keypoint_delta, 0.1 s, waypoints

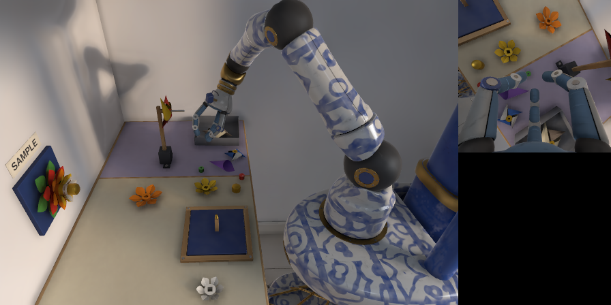R -75 525 806, -42 82 -39, -58 9 81, 31, tips 0 -23 147, 20 12 147, -20 12 147. Base. Camera 660, 0 59 80, 100 0 0

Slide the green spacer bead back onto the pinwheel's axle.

R492502492513513513516510504t500500500i499500499m500499499 B500500500
